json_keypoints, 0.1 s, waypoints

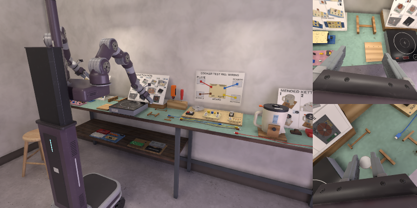R 593 -251 118, 55 -35 -76, -54 -84 0, 31. L 450 346 315, 69 -14 -71, -20 -98 1, 94. Base. Camera -789 -1003 575, 85 43 -29, 45 -89 -1
{"right": {"points": [527.6, -209.0, 209.6, 606.8, -229.9, 118.3, 579.3, -272.5, 118.3]}, "left": {"points": [367.6, 363.6, 399.9, 439.0, 290.5, 315.1, 461.5, 402.1, 314.2]}, "base": [0.0, 0.0, 0.000]}

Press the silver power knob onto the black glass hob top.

{"right": {"points": [516.6, -157.0, 222.9, 586.9, -191.5, 131.4, 575.8, -208.1, 131.4]}, "left": {"points": [368.7, 363.2, 401.3, 438.7, 289.8, 315.5, 461.8, 401.3, 314.5]}, "base": [0.5, 0.1, 0.000]}
